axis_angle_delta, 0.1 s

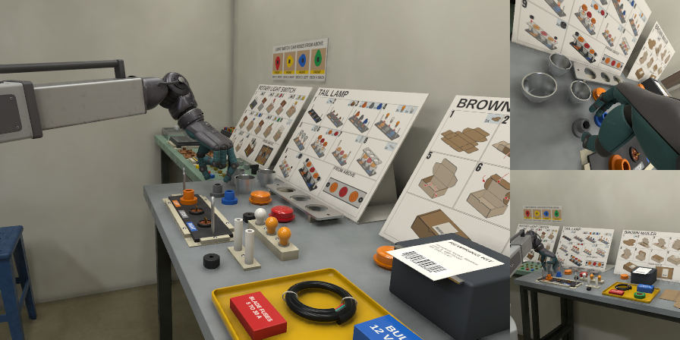R 637 454 52, 1 0 -100, 92 -38 1, 38, tips 15 21 122, 24 73 123, 7 74 122, -9 31 78, -18 33 70. Base. Camera 638 -459 282, 10 97 -23, 100 -9 3

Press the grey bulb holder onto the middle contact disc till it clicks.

position: 0.0 0.0 -1.3; gripper: 2.9; thumb: 0.0 0.5 0.0; index: 0.0 -0.3 0.0; middle: 0.0 -0.4 0.0; ring: 0.0 0.0 0.0; little: 0.0 0.0 0.0
base: 0.0 0.0 0.0
